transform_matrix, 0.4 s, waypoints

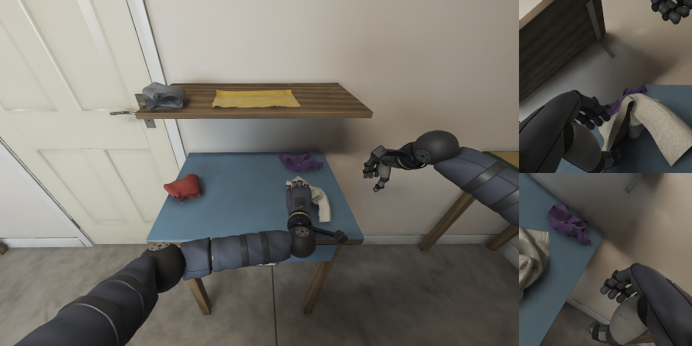R 617 -356 921, 5 0 -100, 100 0 5, 45, tips 15 17 124, 21 77 126, 4 77 125, -13 77 122, -28 79 109. L 622 -144 835, 70 -10 -71, -70 10 -70, 45, tips 15 -17 124, 21 -77 125, 4 -77 125, -13 -78 122, -28 -79 109. Base. Head 0 38. Camera 137 0 1330, 79 0 -62, 0 -100 0
right matrix: -0.004 0.999 0.052 0.617 1.000 0.004 0.004 -0.356 0.004 0.052 -0.999 0.921; gripper: 0.045; thumb: 0.015 0.017 0.124; index: 0.021 0.077 0.126; middle: 0.004 0.077 0.125; ring: -0.013 0.077 0.122; little: -0.028 0.079 0.109
left matrix: -0.139 -0.704 0.697 0.622 -0.990 0.100 -0.097 -0.144 -0.001 -0.703 -0.711 0.835; gripper: 0.045; thumb: 0.015 -0.017 0.124; index: 0.021 -0.077 0.125; middle: 0.004 -0.077 0.125; ring: -0.013 -0.078 0.122; little: -0.028 -0.079 0.109
base: 0.000 0.000 0.000
head: -0.002 0.664

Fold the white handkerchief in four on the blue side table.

right thumb: 0.015 0.017 0.125
left matrix: -0.139 -0.704 0.697 0.622 -0.990 0.100 -0.097 -0.141 -0.002 -0.704 -0.711 0.836; little: -0.028 -0.080 0.109
head: 0.000 0.663
